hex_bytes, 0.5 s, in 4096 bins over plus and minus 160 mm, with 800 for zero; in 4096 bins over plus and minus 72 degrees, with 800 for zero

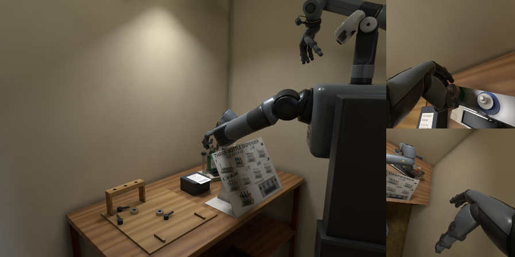R 540 -38 1251, 36 92 -18, -11 23 97, 96, tips 17 -13 122, 29 106 123, 6 107 125, -18 107 121. L 111 468 1523, 0 100 0, 90 0 -44, 41, tips 17 -18 123, 26 -75 124, 6 -75 124, -13 -40 64. Base. Camera 653, 0 23 97, 100 1 0

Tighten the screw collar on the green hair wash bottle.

8008008008008008000008008008008008008008008008008008008007FE80E7F08027F723C92880080080080080080080080080080280380F800800800
